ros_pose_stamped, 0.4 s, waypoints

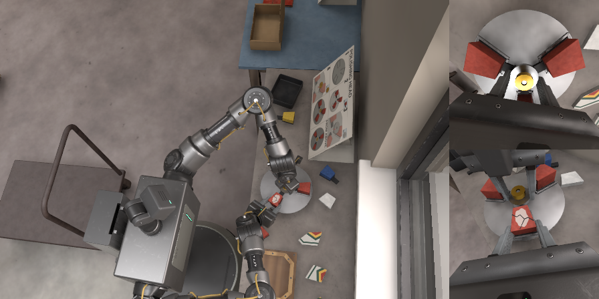R 413 234 65, 35 68 -65, 89 -46 0, 46. L 456 317 62, 0 0 -100, 74 -68 0, 54. Camera 535 -267 1799, -19 37 -91, 97 18 -13
right_pose: {position: {x: 0.4125, y: 0.2345, z: 0.0653}, orientation: {x: -0.775, y: -0.471, z: -0.360, w: 0.218}}
right_gripper: {position: 0.0464}
left_pose: {position: {x: 0.4561, y: 0.3173, z: 0.0619}, orientation: {x: 0.915, y: 0.403, z: 0.000, w: 0.000}}
left_gripper: {position: 0.0536}

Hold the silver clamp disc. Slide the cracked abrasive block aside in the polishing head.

right_pose: {position: {x: 0.4107, y: 0.2324, z: 0.0728}, orientation: {x: -0.793, y: -0.482, z: -0.319, w: 0.195}}
right_gripper: {position: 0.0364}
left_pose: {position: {x: 0.4563, y: 0.3175, z: 0.0657}, orientation: {x: 0.915, y: 0.403, z: 0.000, w: 0.000}}
left_gripper: {position: 0.0441}
